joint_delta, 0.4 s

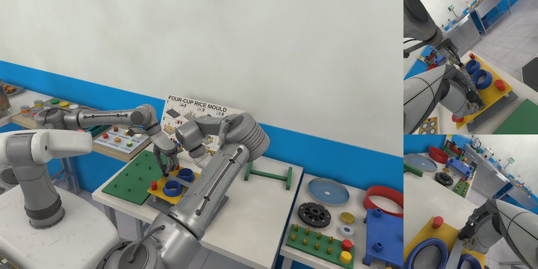R joints 111 33 -112 80 -75 97 -28, 601 -111 136, 0 0 -100, -7 -100 0, 27, tips 15 27 134, 26 72 136, 6 69 135, -11 44 71. L joints 73 58 -60 107 110 -64 -34, 602 114 136, 0 0 -100, 7 100 0, 25, tips 15 -29 134, 26 -70 135, 6 -71 135, -11 -43 68. Torso joints 663. Base. Camera -171 -496 893, 74 42 -52, 51 -86 3

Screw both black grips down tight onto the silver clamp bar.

R484488498449551533570482t503531488i497482494m500485493r500500495 L504464519439557418365485t504460482i496520492m500520491r500499495 B500500500
